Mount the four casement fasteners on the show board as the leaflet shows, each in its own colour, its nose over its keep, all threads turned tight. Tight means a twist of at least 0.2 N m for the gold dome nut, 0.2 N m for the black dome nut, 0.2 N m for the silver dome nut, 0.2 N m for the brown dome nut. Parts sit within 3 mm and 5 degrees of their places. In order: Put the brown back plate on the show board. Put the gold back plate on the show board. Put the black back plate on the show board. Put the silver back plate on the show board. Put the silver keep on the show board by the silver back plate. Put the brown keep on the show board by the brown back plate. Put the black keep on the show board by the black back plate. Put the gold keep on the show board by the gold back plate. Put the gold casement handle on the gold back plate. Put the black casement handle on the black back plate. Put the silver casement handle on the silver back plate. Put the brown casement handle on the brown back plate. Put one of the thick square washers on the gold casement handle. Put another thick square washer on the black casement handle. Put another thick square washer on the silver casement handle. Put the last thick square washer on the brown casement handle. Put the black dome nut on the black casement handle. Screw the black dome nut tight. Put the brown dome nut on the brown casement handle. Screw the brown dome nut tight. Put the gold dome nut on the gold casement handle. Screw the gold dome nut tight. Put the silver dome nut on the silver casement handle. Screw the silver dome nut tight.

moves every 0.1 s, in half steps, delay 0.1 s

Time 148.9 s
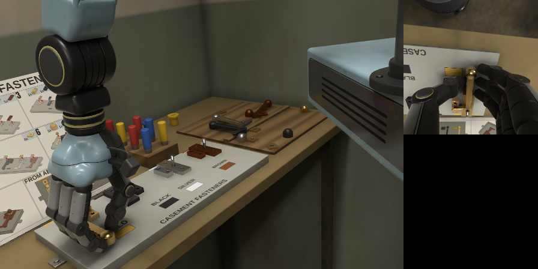C521 R452586387491600501436495423027t500473675i530523678m500523678r470522678e506413364

R525438556500502498500r500504500
R539454591498502496500
R547472611e528480566
R555488624
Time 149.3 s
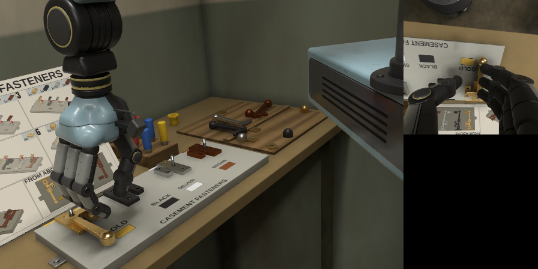C521 R458575400492600501435496424033t500470675i530527678m500527678r470527678e514406373

R557496624500502498500
R557500624500502496500
R556500626500502496500e518504573
R556500626e518506571
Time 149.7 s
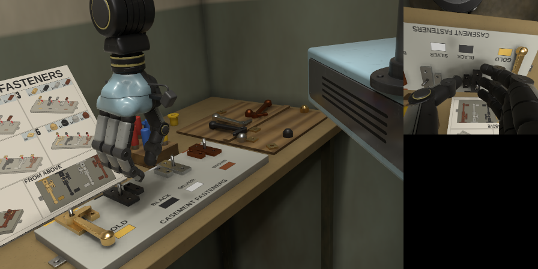C521 R469574426494600501435496424033t500470675i530527678m500527678r470527678e518405390

R557498624500502498500
R556498626500502496500
R554500626
R555502624
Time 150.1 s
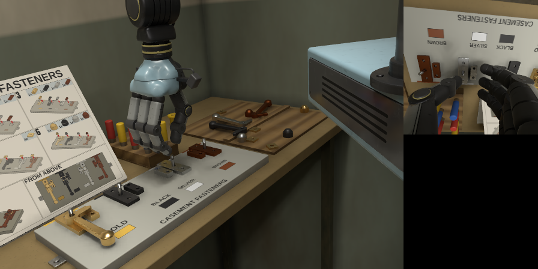C521 R480574451496600500434497425033t500470675i530527678m500527678r470527678e523408405

R557500624500502498500e522520567
R556498626e518522561
R555500624500502496500e518526563
R555500624e522528567
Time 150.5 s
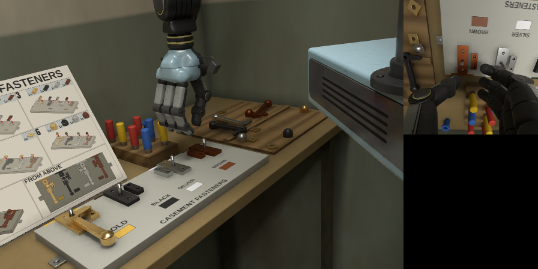C521 R491574477497600500433498425033t500470675i530527678m500527678r470527678e527412420

R557502624e522530565
R553508615502502498500e520534563
R548516603e516538561
R537526584
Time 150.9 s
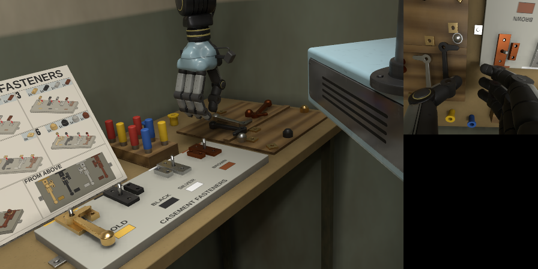C521 R502575501499600500433499426033t500470675i530527678m500527678r470527678e532419433

R528534564500500498500
R518538539
R509534521
R504522506
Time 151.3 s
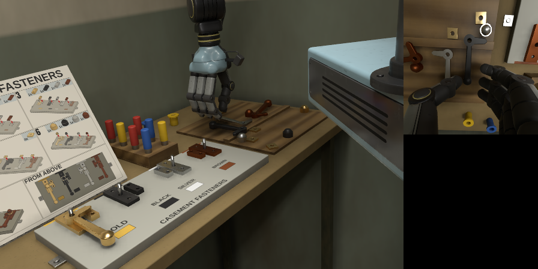C521 R507582513500600499433499426033t500470675i530527678m500527678r470527678e532427441

hold
R500502498
hold
hold
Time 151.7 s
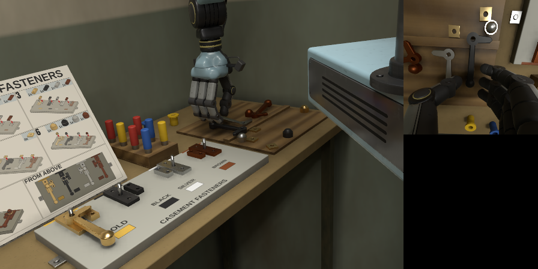C521 R508584513500600500433500426033t500470675i530527678m500527678r470527678e532427442

hold
R500512500
R500526500
R502534500
R500530500
